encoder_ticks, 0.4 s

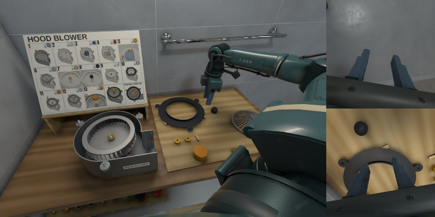R joints 95 87 -100 87 -89 85 -51, 385 -557 915, 1 1 -100, -77 64 0, 42. L joints -11 31 -89 30 -67 16 -150, -144 375 396, -42 -10 -90, -75 59 29, 41. Torso joints 375. Base. Head -40 40. Camera 95 -54 1313, 59 -49 -64, -64 -77 0
3124,3040,915,3038,1037,3010,1472,42,1926,2397,1031,2385,1290,2231,341,41,375,0,0,2048,1598,2502

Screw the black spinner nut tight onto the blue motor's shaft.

3082,3041,911,2896,1056,2969,1211,42,1926,2396,1031,2385,1291,2231,340,41,375,0,0,2048,1599,2502
